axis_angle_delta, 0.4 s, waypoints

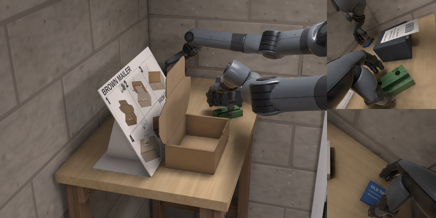R 598 -695 30, 4 6 -100, 96 -27 2, 77, tips 17 0 123, 28 93 124, 6 94 125, -17 94 121. L 403 -398 40, -4 -13 -99, -45 89 -10, 64, tips 17 -8 124, 27 -89 125, 6 -89 125, -16 -89 121. Base. Camera 530 1206 773, 5 -91 -42, -100 -5 -2

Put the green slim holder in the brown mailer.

right position: 0.0 0.0 0.0; gripper: 7.7; thumb: 0.0 0.0 0.0; index: 0.0 0.0 0.0; middle: 0.0 0.0 0.0; ring: 0.0 0.0 0.0
left position: 0.0 0.0 -1.6; rotation: 0.54 0.80 0.25 0.1; gripper: 5.7; thumb: 0.0 -0.7 0.0; index: 0.0 0.3 0.0; middle: 0.0 0.3 0.0; ring: 0.0 0.3 0.0
